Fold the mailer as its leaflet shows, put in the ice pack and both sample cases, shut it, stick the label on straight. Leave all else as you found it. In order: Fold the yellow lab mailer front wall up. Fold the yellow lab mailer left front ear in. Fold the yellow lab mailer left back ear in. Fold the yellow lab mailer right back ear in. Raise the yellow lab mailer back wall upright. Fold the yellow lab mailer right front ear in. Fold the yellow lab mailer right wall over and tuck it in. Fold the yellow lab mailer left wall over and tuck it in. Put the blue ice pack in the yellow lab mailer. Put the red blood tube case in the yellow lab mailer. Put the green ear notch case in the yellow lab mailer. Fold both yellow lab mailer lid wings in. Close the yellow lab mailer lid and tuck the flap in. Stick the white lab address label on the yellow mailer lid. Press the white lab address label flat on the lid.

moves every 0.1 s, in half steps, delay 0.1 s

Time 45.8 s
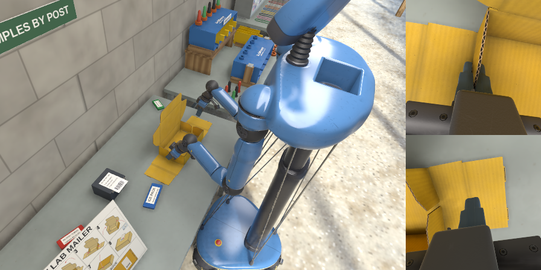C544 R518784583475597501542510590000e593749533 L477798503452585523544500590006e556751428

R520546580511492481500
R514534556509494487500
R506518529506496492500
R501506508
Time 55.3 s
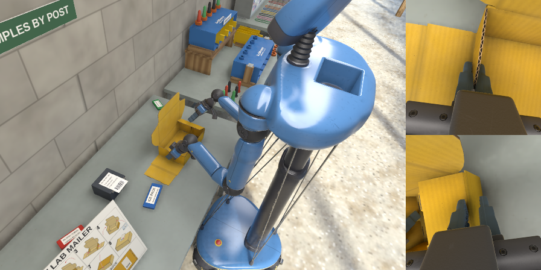C544 R505780563438578489539542582020e604751524 L477798503451584524544500590007e556751427

R485512477507500493500
R485514477517500490500
R485516472525498486500
R487514476528498485500
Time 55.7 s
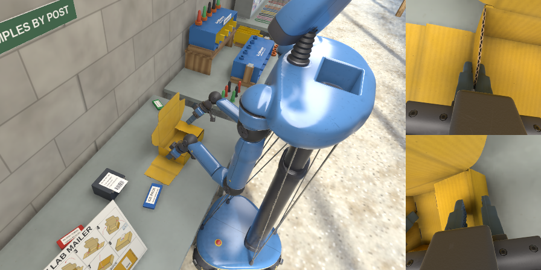C544 R503781558442581496541533585026e605751523 L477798503451584524544500590007e556751427

R491508489517500490500
R493506495505500496500
R495506497
hold
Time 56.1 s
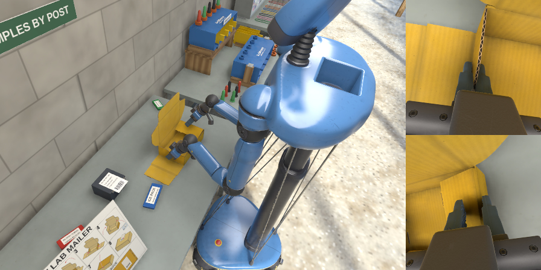C544 R502781556447584506543520588027e604751523 L477798503451584524544500590007e556751427

R495508497500500497500
R495518497506500495500
R495530497514498490500
R495538497517498490500
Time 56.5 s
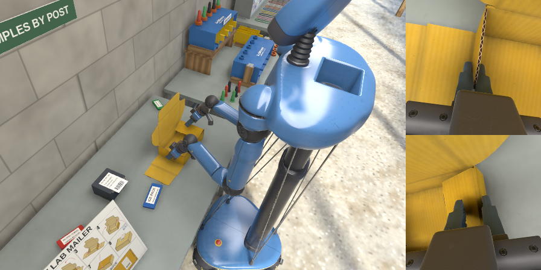C544 R502782556448585510543515589028e604751523 L477798503451584524544500590007e556751427

R497542498514500490500
R497544500513500492500
R497544500510500492494
R497546500
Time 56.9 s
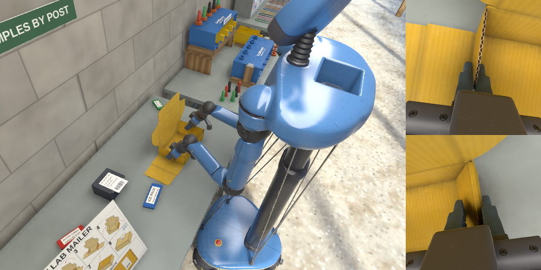C544 R502789557454586521543501590028e605751523 L477798503451584524544500590007e556751427

R499546502
R499546502500500497494
R499544504502500497496
R499542504502500497500
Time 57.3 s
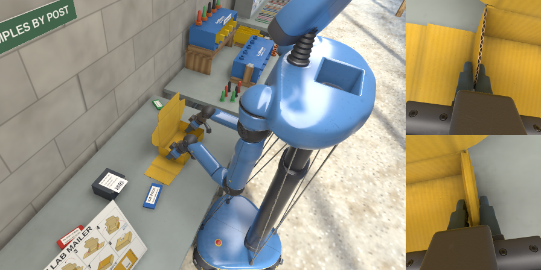C544 R502796557455586523543499590021e605751522 L477798503451584524544500590007e556751427

R499538504505500496504
R499538504506500495500
R499536504508500496500
R497528505507500500500
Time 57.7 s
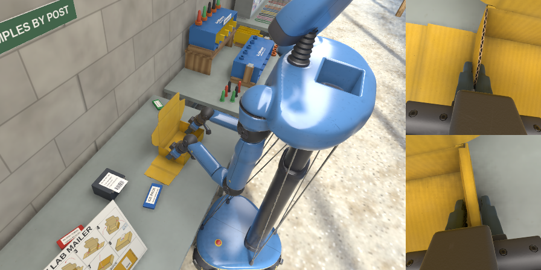C544 R503798558458587525543495590026e604751523 L477798503451584524544500590007e556751428

R498526503504502501494
R498512503497502505500
R498498503491502509500
R497498505494502508500
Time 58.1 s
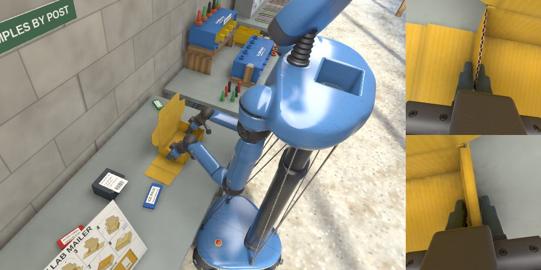C544 R503798557457587523543498590025e604751523 L477798503451584524544500590007e556751427

hold
R499504504500500503494
R498504503502500501500
R497506500500498500494
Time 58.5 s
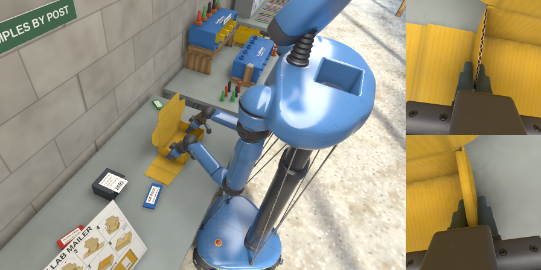C544 R503797558455587522544500590016e605751522 L477798503451584524544500590007e556751427

hold
R497506500500500500495
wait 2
R496516499500500503508
R494524501502500504500
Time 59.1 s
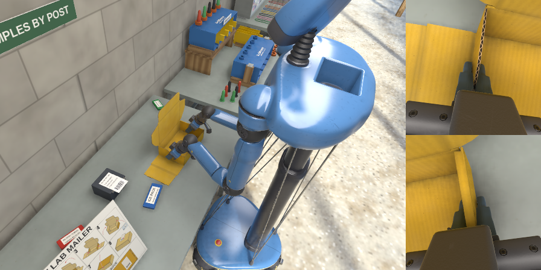C544 R503797558455587522543500590013e605751522 L477798503451584524544500590007e556751427

R493528503503500507500
R493528503503500510500
R490528503505500511500
R490524503505498511508
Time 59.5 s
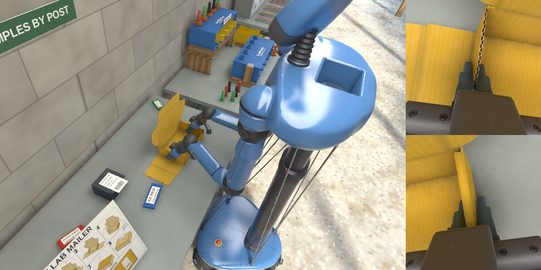C544 R502797558453585523544500590014e606751522 L477798503451584524544500590007e556751428

R490524503505498511500
R492524501505498511500
R492524501504500508500
R494526501505500503514
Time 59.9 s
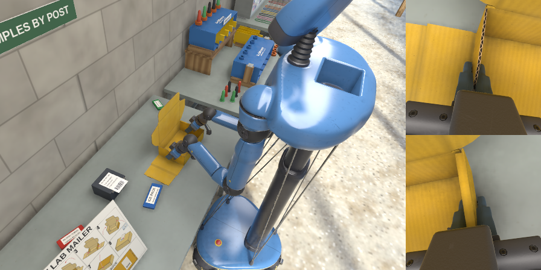C544 R502797558450583524544500590014e607751522 L477798503451584524544500590007e556751428

R496528502506500502500
R496528502508500499500
R498532503509502494500
R500534503511502491500
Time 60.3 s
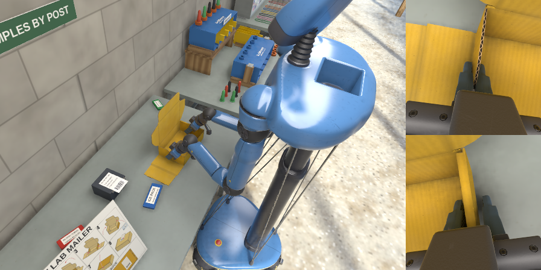C544 R502797558452584525542497591028e607751522 L477798503451584524544500590007e556751428

R500536503512502489500
R500536503512504489500
hold
hold
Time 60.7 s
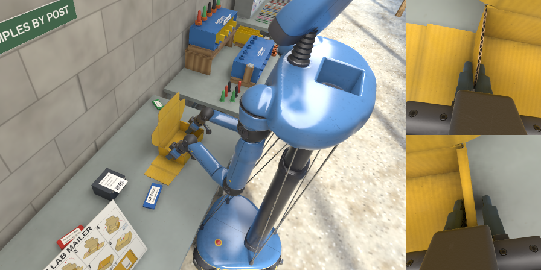C544 R504798559460587529541489591028e604751523 L477798503451584524544500590007e556751428

R494532501
hold
hold
R492518497493506510497 L500510497499498502520
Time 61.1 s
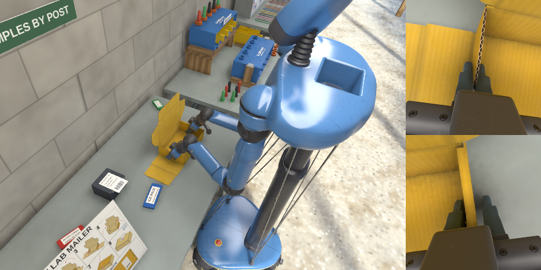C544 R504798559460587529541488591028e603751523 L477798503451584524544500590007e556751428

R490506493481506516500 L501506496
R491504499488506514500 L501504496
L503500495
R497508500500500503497 L513480492
